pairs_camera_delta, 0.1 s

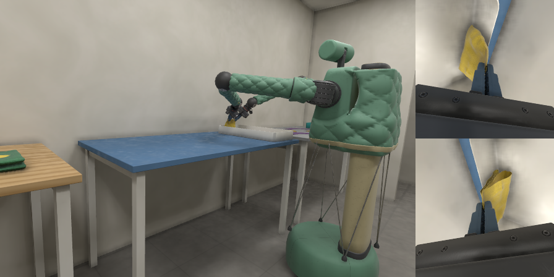R 253 -173 2121, -64 67 36, 51 73 -45, 3. L 189 -167 2056, -23 62 75, -50 -74 45, 3. Base. Camera 1040, 4 -99 -14

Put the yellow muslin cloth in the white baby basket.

R: position x=+5 y=+13 z=-4 rotation rx=+0.0 ry=+0.0 rz=+0.2 grip=-3 | L: position x=+5 y=+12 z=-4 rotation rx=+0.1 ry=+0.0 rz=+0.0 grip=-3 | base forward=+0 left=+0 turn_left=+0.0
